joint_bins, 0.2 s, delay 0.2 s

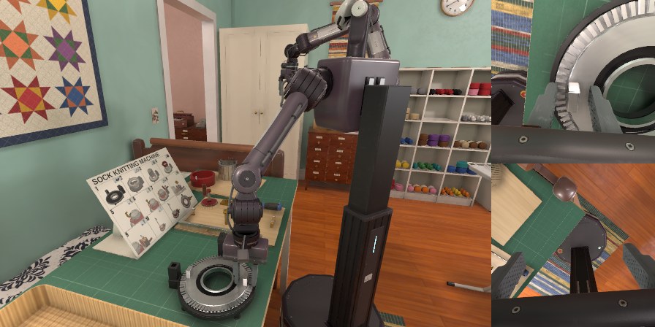R joints 161 -3 -138 96 -25 65 -162, 443 19 498, 0 0 -100, 0 -100 0, 110. L joints 89 143 -147 63 -35 23 -14, -229 626 54, 0 0 -100, 59 81 1, 35. Torso joints 906. Base. Camera -707 867 560, 85 -43 -32, -45 -89 0

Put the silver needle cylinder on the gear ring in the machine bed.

128 128 128 128 128 128 128 255 110 132 142 145 125 127 132 81 128 128 128 128
